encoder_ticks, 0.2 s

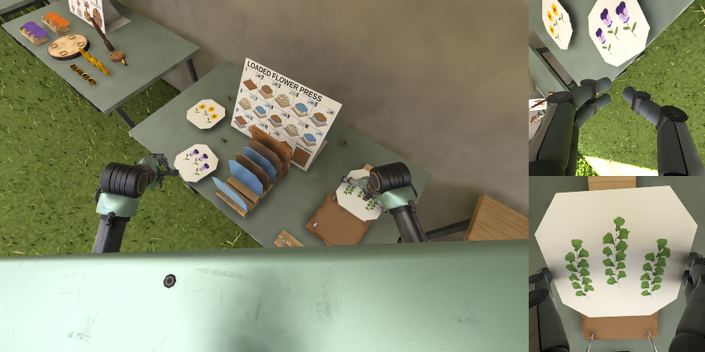R joints -15 22 114 10 -88 140, 382 -360 103, 19 -17 -97, -66 -75 0, 126, tips 0 -86 139, 12 86 139, -12 87 139. L joints -15 21 125 7 -76 11, 456 323 192, 56 12 -82, -83 6 -56, 14, tips 0 16 146, 12 -15 147, -12 -15 147. Torso joints 862. Base. Camera 115 -2 803, 45 -1 -89, -3 -100 0
1874,2299,3349,2159,1051,3639,126,0,-86,139,12,86,139,-12,87,139,1872,2283,3476,2124,1188,2168,14,0,16,146,12,-15,147,-12,-15,147,862,0,0,2048

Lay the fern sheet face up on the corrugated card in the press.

1839,2263,3381,2131,1044,3634,126,0,-74,144,12,77,144,-12,77,144,1870,2286,3477,2125,1189,2171,14,0,16,146,12,-14,147,-12,-14,147,862,0,0,2048
